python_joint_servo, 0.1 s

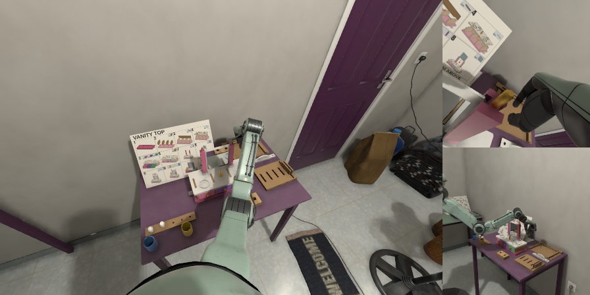R joints 38 42 77 13 -78 -28, 709 -409 168, 7 -13 -99, 98 -17 9, 7, tips 19 38 148, 21 75 150, 7 52 90, -14 48 80. Torso joints 580. Base. Head -23 43. Camera 106 -33 805, 67 -29 -69, -40 -92 0
arm.servo_j([0.656, 0.728, 1.342, 0.233, -1.361, -0.481])
arm.gripper.move(0.007)
arm.move_thumb(0.019, 0.038, 0.148)
arm.move_index(0.021, 0.075, 0.150)
arm.move_middle(0.007, 0.052, 0.090)
arm.move_ring(-0.014, 0.048, 0.080)
torso.move(0.580)
base.move(0.000, 0.000, 0.000)
head.move(-0.409, 0.759)

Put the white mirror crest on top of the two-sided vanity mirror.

arm.servo_j([0.655, 0.729, 1.338, 0.233, -1.357, -0.481])
head.move(-0.409, 0.761)
